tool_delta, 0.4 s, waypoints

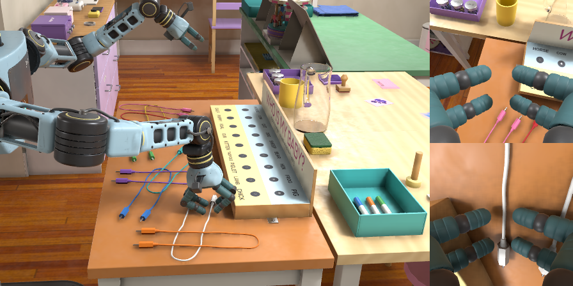R 10 699 1104, 22 98 -3, -96 22 16, 19, tips 19 -17 109, 19 18 110, -19 19 110, -19 -16 109. L -39 459 1771, 73 64 22, 29 0 -96, 18, tips 19 17 109, 19 -17 109, -19 -17 109, -19 17 109. Base. Camera 696, 1 42 91, 100 -2 0

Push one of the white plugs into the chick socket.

R504500507499501500496t500505500i500496501m500496501r500505501 L500500499t500500500i500500500m500500500r500500500 B500500500
